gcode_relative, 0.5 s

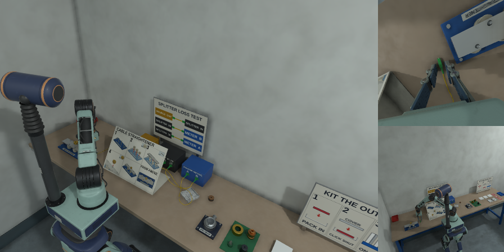R 388 437 826, -1 0 -100, 19 98 0, 26. Base. Camera -498 -798 1977, 74 41 -53, 52 -85 8

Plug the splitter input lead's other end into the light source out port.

G91 G1 X1.2 Y-1.4 Z-6.9
